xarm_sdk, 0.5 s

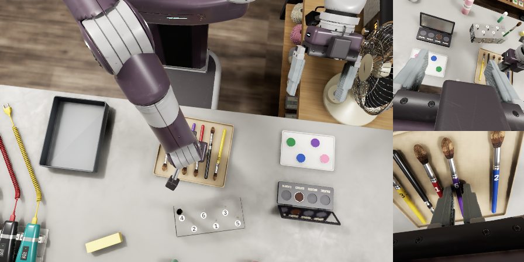R 375 120 24, -19 1 -98, -8 -100 1, 18. L 269 376 275, 79 -4 -61, 3 -99 11, 94. Camera 521 159 913, -21 -3 -98, -12 99 0
right.set_servo_cartesian([375.0, 119.7, 23.9, 179.4, 11.1, -4.8])
right.set_gripper_position(160)
left.set_servo_cartesian([268.6, 375.9, 275.1, 170.1, -51.9, 9.3])
left.set_gripper_position(850)

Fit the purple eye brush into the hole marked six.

right.set_servo_cartesian([374.6, 119.9, 20.3, 179.4, 11.2, -4.8])
right.set_gripper_position(0)
left.set_servo_cartesian([268.4, 376.0, 275.0, 170.1, -51.9, 9.3])
